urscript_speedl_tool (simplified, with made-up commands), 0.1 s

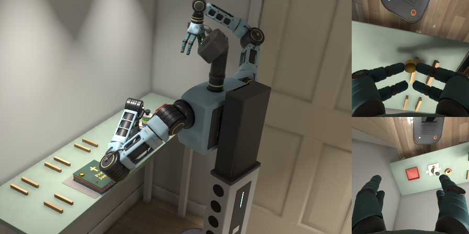R 148 688 1982, 0 100 0, -69 0 -72, 112, tips 19 -66 131, 19 66 131, -19 66 131, -19 -66 131. L -126 1049 1599, -7 100 5, -34 2 -94, 16, tips 19 16 109, 19 -16 109, -19 -12 106, -19 12 107. Base. Camera 1104, 4 48 88, 100 -8 0

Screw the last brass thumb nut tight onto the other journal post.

right: speedl(in_tool([0.000, 0.000, 0.000, 0.00, 0.00, 0.00]), a=5)
right: rq_move(0)
right: set_thumb([0.000, 0.000, 0.000])
right: set_index([0.000, 0.000, 0.000])
right: set_middle([0.000, 0.000, 0.000])
right: set_ring([0.000, 0.000, 0.000])
left: speedl(in_tool([-0.087, 0.268, 0.002, -0.12, -0.03, -0.90]), a=5)
left: rq_move(252)
left: set_thumb([0.000, 0.000, 0.000])
left: set_index([0.000, -0.011, 0.002])
left: set_middle([0.000, 0.000, 0.000])
left: set_ring([0.000, 0.000, 0.000])
set_base([0.000, 0.000, 0.00])
